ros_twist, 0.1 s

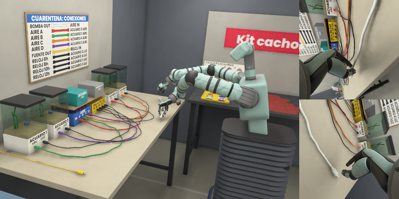R 726 -265 885, 20 -31 -93, 84 53 0, 6, tips 13 26 104, 13 53 105, 5 36 62. L 595 130 856, -9 66 -74, -99 -14 -1, 0, tips 13 -31 104, 13 -48 105, 6 -37 54. Base. Camera 147 1787 1501, 29 -91 -30, -94 -33 7

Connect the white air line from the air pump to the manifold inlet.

right_twist: {linear: {x: 0.000, y: 0.000, z: 0.000}, angular: {x: 0.00, y: 0.00, z: 0.00}}
right_gripper: {position: 0.009}
right_thumb: {thumb_x: 0.000, thumb_y: 0.000, thumb_z: 0.000}
right_index: {index_x: 0.000, index_y: 0.000, index_z: 0.000}
right_middle: {middle_x: 0.000, middle_y: 0.000, middle_z: 0.000}
left_twist: {linear: {x: 0.000, y: 0.000, z: 0.000}, angular: {x: 0.00, y: 0.00, z: 0.00}}
left_gripper: {position: 0.000}
left_thumb: {thumb_x: 0.000, thumb_y: 0.000, thumb_z: 0.000}
left_index: {index_x: 0.000, index_y: 0.000, index_z: 0.000}
left_middle: {middle_x: 0.000, middle_y: 0.000, middle_z: 0.000}
cmd_vel: {linear: {x: 0.000, y: 0.000}, angular: {z: 0.00}}
